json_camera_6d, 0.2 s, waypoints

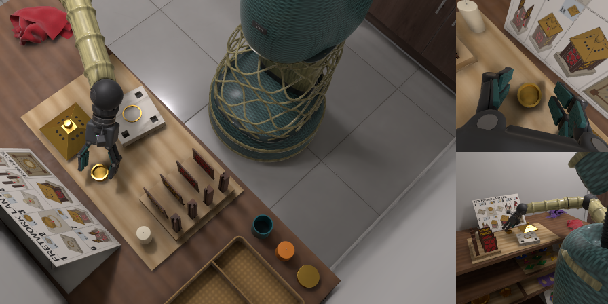R -379 46 1522, -21 87 44, -97 -25 4, 78. Camera 1506, 6 -38 -92
{"arm": {"position": [-0.379, 0.046, 1.522], "rotation": [-0.148, 0.414, -0.898, -0.966, -0.253, 0.043], "gripper": 0.078}}

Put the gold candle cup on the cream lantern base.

{"arm": {"position": [-0.382, 0.057, 1.531], "rotation": [-0.147, 0.413, -0.899, -0.967, -0.253, 0.042], "gripper": 0.078}}
